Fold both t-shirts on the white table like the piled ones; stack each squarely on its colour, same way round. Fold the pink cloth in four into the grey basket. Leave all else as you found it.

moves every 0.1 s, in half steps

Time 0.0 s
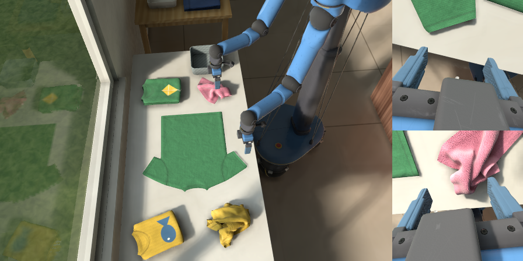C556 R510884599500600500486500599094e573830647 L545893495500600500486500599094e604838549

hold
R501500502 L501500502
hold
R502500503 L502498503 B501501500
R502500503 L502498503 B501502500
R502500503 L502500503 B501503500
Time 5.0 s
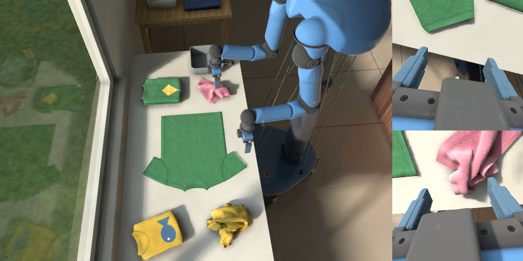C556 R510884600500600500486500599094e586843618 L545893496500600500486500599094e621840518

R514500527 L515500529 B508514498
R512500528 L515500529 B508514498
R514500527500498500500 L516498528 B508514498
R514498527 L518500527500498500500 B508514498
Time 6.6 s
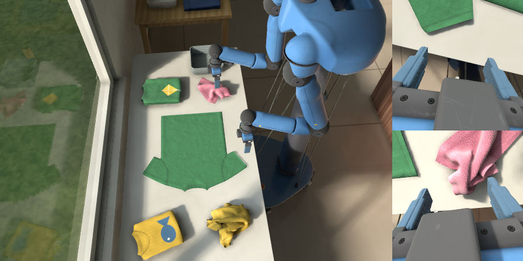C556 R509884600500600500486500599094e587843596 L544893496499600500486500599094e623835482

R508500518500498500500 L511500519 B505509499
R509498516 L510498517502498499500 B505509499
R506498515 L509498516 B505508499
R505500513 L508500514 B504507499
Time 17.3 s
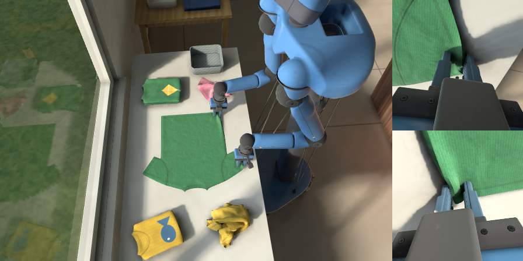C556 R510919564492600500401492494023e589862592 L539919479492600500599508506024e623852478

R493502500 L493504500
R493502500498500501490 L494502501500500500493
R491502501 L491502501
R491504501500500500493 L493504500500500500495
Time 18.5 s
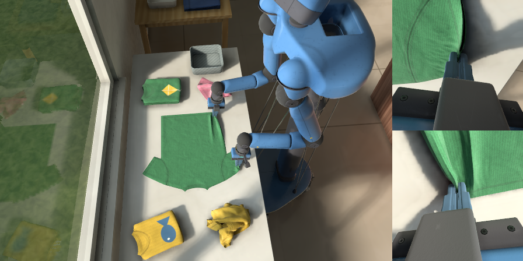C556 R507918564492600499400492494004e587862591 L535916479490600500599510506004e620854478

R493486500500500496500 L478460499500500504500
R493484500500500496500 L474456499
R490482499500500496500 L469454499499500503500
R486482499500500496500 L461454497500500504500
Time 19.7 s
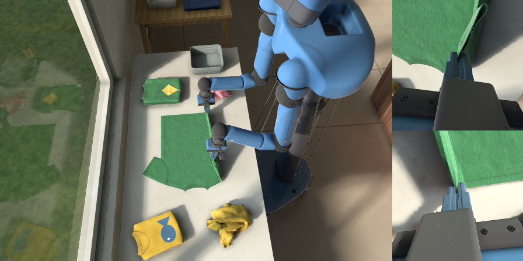C556 R495908563504600500400504494004e570863585 L500892477486599499599514506004e585863479

R476498498500500493500 L425502495500500493500
R477500500500500493500 L428510496501500490500
R477502500500500493500 L431516497500500488500
R478504499500500493500 L433524497502500487500
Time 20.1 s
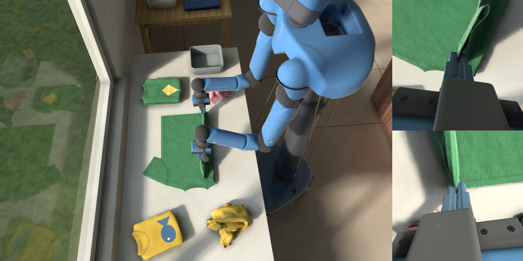C556 R490908563510600500401510494004e562862583 L484895476495600500600505505004e566862479

R481508500499500494500 L441530498501500486500
R483510498500500496500 L447534497500500481500
R486510499501500495500 L452538498502500476500
R487512498501500495500 L460538498501500474500
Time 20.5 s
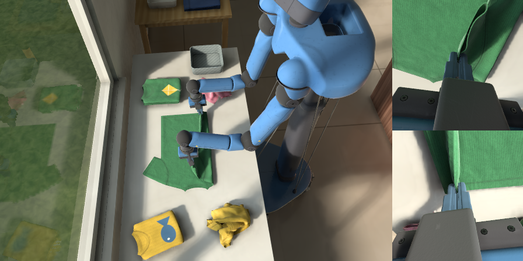C556 R486911563514599501401514494004e556861582 L473903476511599501599489505004e548857478

R488512500500500496500 L465540500501500474500
R490512499500500496500 L472540500502500476500
R493512500500500496500 L478536499501500478500
R495510499500500496500 L483532498500500481500
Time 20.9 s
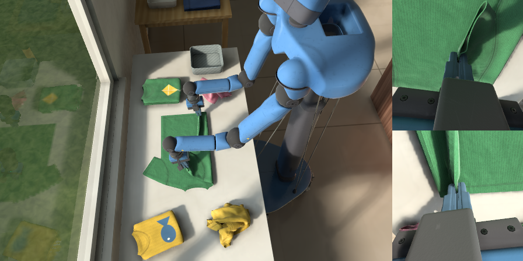C556 R484913563518598501402518494004e552860581 L467912475529596502595471505004e531849477

R496508500 L488528500501500486500
L496516500500500493500
hold
hold
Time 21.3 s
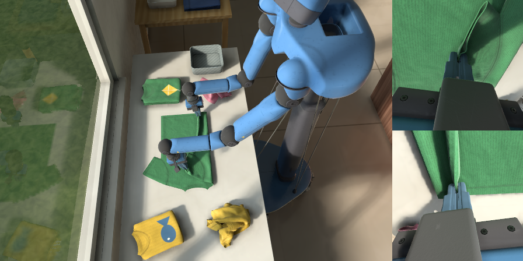C556 R484914563519598501402519494004e551860581 L466915475534594502594466505004e524844477

hold
L500500500
R497500499501500497511 L497500499500500500511
R495500499 L493500500
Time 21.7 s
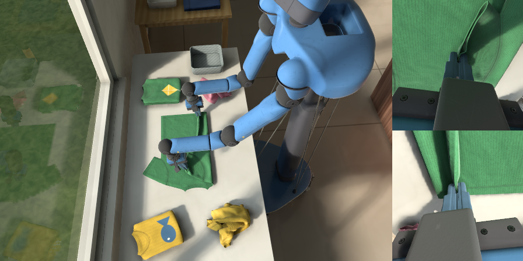C556 R484914563519598501402519494004e550860581 L466915475534594502594466505004e524844477

R490500499500500500526 L490500499500500500526
R488500500 L487500498
R487500501500500500540 L486498499500500500540
R486500499500500500527 L484498500500500500531
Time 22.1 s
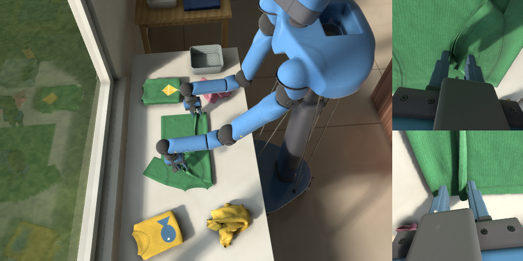C556 R481915563519598501402519494040e548859580 L462915475534594502594466505036e521841477

R483498498500500500517 L484500500499500503522
R481498500501500502500 L481498500499500505500
R479500501500500504500 L481498500501500509500
R476500498 L477498500500500512500
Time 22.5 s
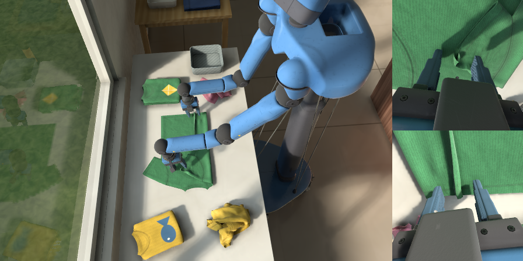C556 R477915562518598501402518494050e544858580 L459914475531595502595469505050e518839477

R473502497499500503500 L476498498499500514500
R471502498500500504500 L474498499499500514500
R469500499501500506500 L476500498499500514500
R469498499500500507500 L478498499497500515500
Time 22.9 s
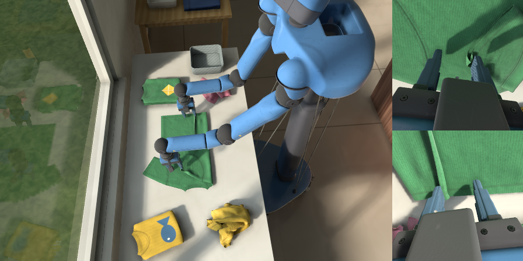C556 R471915562515599501401515494050e540856579 L453914475520598501598480505050e519840477

R469494499500500512500 L481492500498500517500
R468488498498500517500 L481484500500500519500
R468480498500500519500 L485480497501500521500
R467470499500500519500 L486474499499500522500
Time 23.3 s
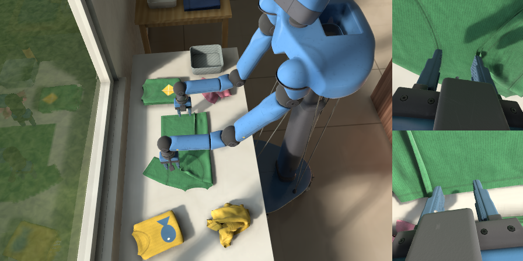C556 R463912562502600501400503494050e539856579 L449911474504600500600496506050e525844477

R464464498500500519500 L486466499499500522500
R464458498500500519500 L486462499499500522500
R462454499498500520500 L486458499498500520500
R461450497498500520500 L487454501500500519500
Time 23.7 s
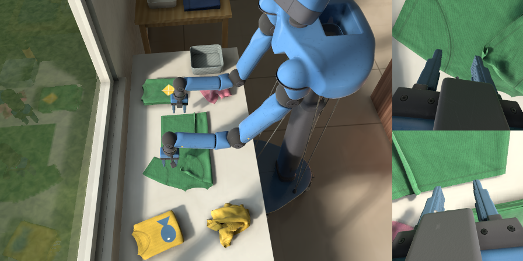C556 R454902561488599499401488494050e539856579 L445902474488599499599512505050e531849477

R471460498499500514500 L491462501500500516500
R487480498
R497496499
hold
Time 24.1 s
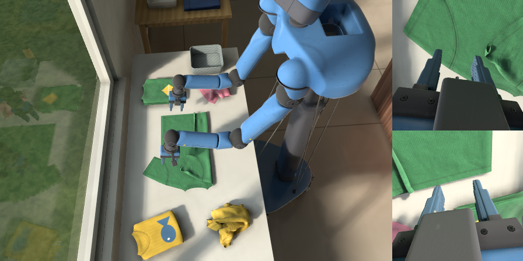C556 R451898561483599499402483494050e538855578 L445898474483599499598517505050e534851477

hold
R499500498 L501498497 B500500499
R500500493 L504498491500498500500 B500500497
R498498485500498500500 L507500484500496500500 B500500494
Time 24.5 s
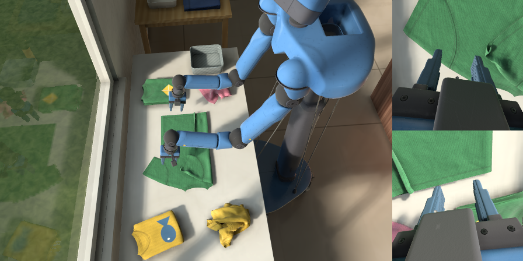C556 R451898561484599499402484495050e538855578 L445898474483599499598517506050e534851477

R497498479500496500500 L508500479500496500500 B500500490
R495498473500494500500 L511498471500494500500 B500500487
R495500468500492500500 L515500466500494500500 B500500484
R493500465500492500500 L517500462500494500500 B500500482
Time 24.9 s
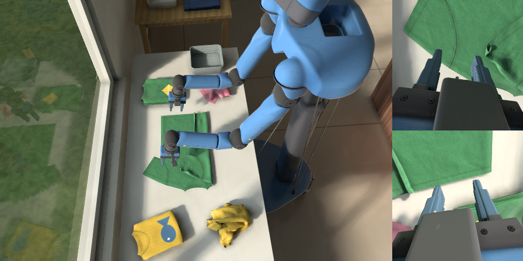C556 R451898560484599499402484494050e538854579 L445898474483599499598517506050e534852478

R493500460500492500500 L518500459500492500500 B500500480
R492498456500492500500 L519500457500490500500 B500500479
R494498455498492501500 L519500454500492500500 B500500479
R495500456498492501500 L519500454500492500500 B500500479
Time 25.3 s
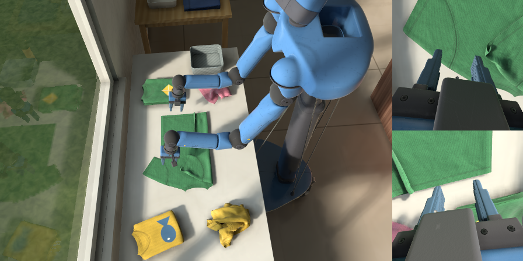C556 R451898560483599499402483494050e538852579 L445898473483599499598517506050e534853479

R493500457500492500500 L517498455500492500500 B500500479
R492498458500492500500 L519498457499492498500 B500500479
R494498462500492500500 L516500460497492499500 B500500481
R494500466500492500500 L514500464498492501500 B500500483
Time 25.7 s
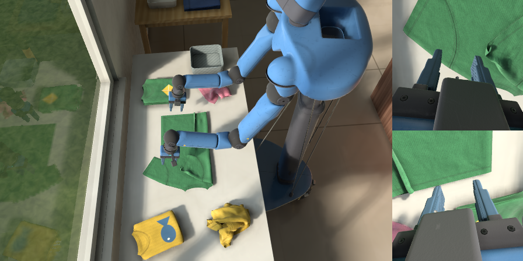C556 R451898560484599499402484494050e538850579 L445898474483599499598517506050e533855480

R494500471500494500500 L512500470500494500500 B500500486
R497500479500496500500 L510500478500496500500 B500500489
R498498485 L507500484500496500500 B500500492
R498498489500498500500 L506500490 B500500495
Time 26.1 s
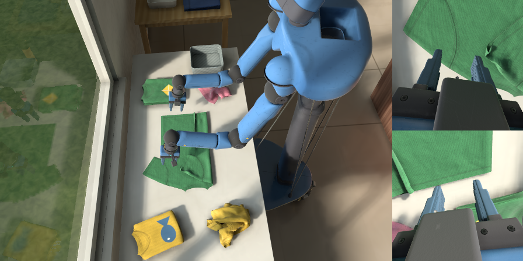C556 R451898561484599499402484495050e538849579 L445898474483599499598517506050e533855481

hold
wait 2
R500498500 L500498500
Re500508500 Le497508499
Re497516499 Le497516499
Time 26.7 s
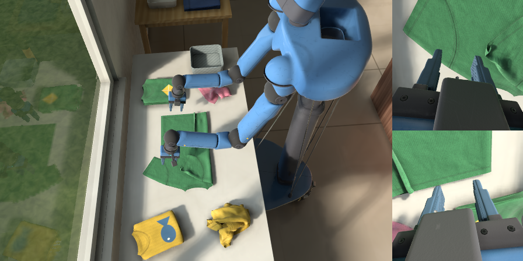C556 R451898560484599499402484494050e538850579 L445898474483599499598517506050e533856481

Re497524499 Le496524500
R500496500e495528499 L500496500e493528500
Re495532499 Le490530499
Re492532498 L500498500e490532499
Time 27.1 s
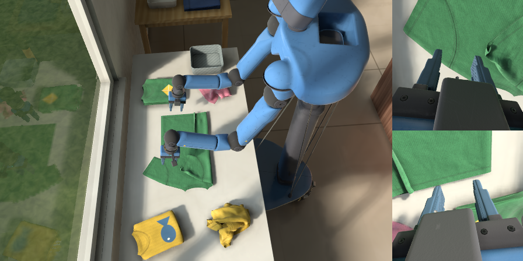C556 R451898560484599499402483494050e537856579 L445898474483599499598517506050e532862481

Re492534498 Le488534500
Re492534498 Le487534498
R500500500e492532498 Le487532498
Re492528498 L500500500e488528500
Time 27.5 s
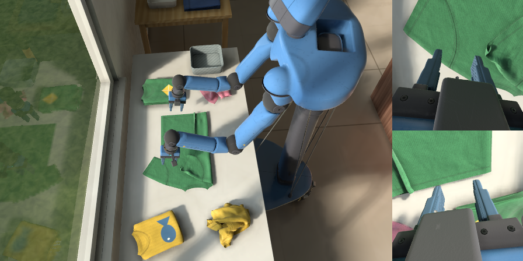C556 R451898560483599499402483494050e535863578 L445898474483599499598517506050e529870480

Re492524498 Le490524499
Re495518499 L500500500e491518501
Le495512499
R500500500
